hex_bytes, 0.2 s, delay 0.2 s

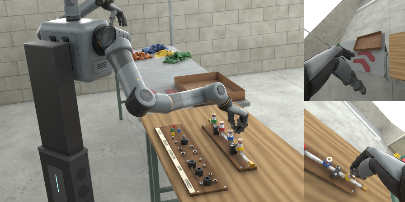R 326 703 1528, 0 100 -1, 98 0 18, 0, tips 16 41 123, 24 52 125, 6 50 124, -13 41 61. L -218 310 2185, 0 100 0, -61 0 -79, 96, tips 17 13 122, 29 -106 123, 6 -107 125, -18 -107 121. Base. Camera 841, -2 34 94, 100 7 0

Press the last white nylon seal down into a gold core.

7D680081D80C80D829FFF800800800800800800800800800800800800800800800800800800000800800800800800800800800800800800800800800800
